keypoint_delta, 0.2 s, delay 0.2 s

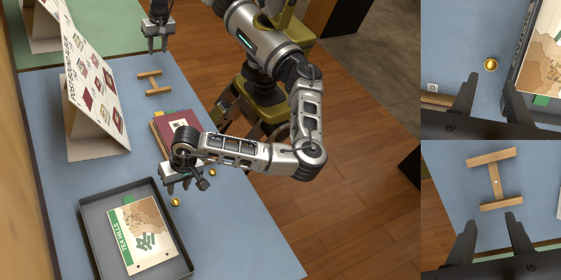R -73 764 1047, 0 100 0, -90 0 -44, 39. L 42 817 497, 0 100 0, -90 0 -44, 35. Base. Camera 906, 12 76 64, 99 -16 0

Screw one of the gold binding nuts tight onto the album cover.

R500500500500500500500500500 L500518501500500499500500499
